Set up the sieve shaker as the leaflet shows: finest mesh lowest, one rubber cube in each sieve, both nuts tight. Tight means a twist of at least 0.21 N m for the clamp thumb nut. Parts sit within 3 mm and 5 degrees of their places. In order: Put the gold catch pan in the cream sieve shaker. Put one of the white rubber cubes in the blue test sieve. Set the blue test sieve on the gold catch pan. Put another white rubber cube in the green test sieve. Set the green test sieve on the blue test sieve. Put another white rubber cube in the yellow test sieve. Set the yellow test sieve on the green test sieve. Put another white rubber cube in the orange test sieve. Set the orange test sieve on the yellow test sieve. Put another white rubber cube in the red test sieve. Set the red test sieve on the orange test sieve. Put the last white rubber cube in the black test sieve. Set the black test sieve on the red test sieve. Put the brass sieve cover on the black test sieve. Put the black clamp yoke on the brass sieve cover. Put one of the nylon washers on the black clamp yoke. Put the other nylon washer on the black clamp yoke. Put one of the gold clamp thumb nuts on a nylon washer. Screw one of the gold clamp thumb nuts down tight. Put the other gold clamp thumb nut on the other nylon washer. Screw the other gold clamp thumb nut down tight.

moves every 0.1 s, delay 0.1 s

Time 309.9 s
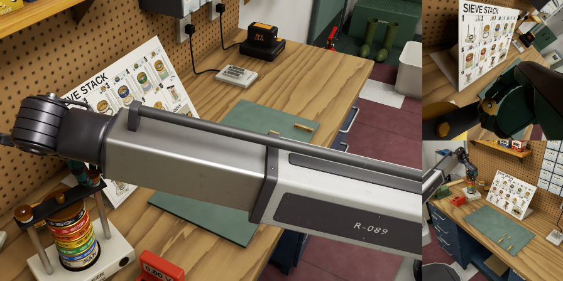C540 R444640391499600500539501592024t514528622i523567623m506566623r492529564l483531557e461594360

R500500503500509499500t501500500i500501500m500501500r500500501
R500500503500497499500t501500500
R500500502500490499500t501500500i500502500m500501500
R500500502499471500500t501500500i500502500m500502500
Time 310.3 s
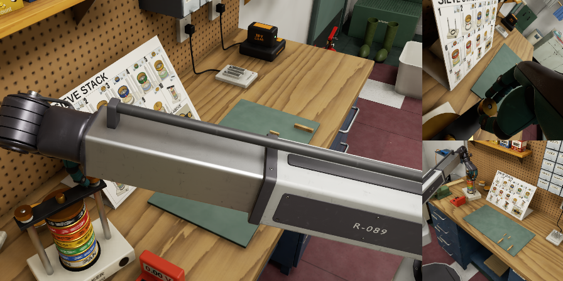C540 R444639391500600500541500591027t514525623i523568623m506567623r492529566l483531557e460594360

R500500501499451500500t501498499i500503500m500503500
R501500501500440500500i500502500
R500500501500438501500i499500500
R500500501499438501500i500499500m500501500
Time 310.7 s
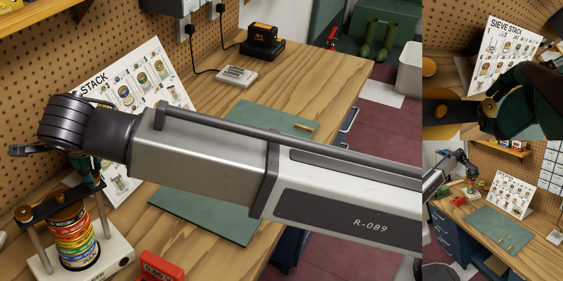C540 R444640391502600499466501594032t515523622i523570623m506570623r492529566l483531557e480595362

R500500501499438501500i501500500m500501500r499501504l500499505
R501500501499438502500i501501500r499501506l500499507
R501499501499438502500l499500506
R500499501498438502500t500501500r500501503l500501504
